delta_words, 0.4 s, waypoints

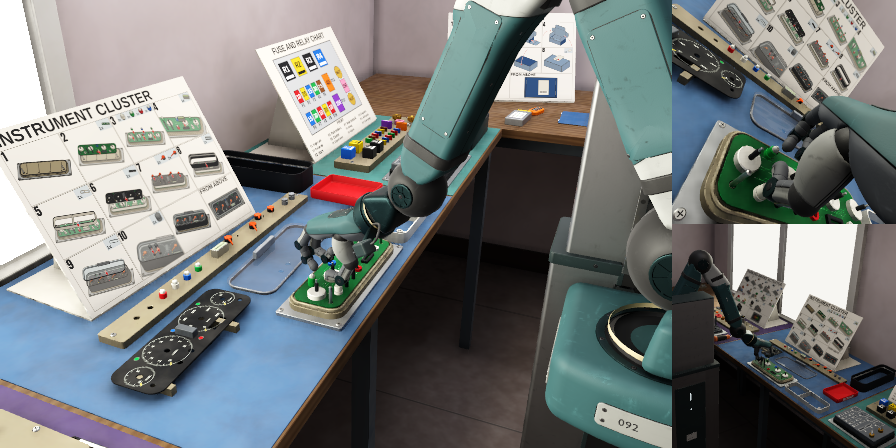R -25 476 810, -15 98 13, -75 -20 63, 7, tips 17 32 105, 18 64 108, 7 44 74. Base. Camera 514, 0 43 90, 100 1 0

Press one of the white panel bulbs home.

R left 1 up 6 tipaway 0 open 1t500498503i500499500m500500499 B501500500
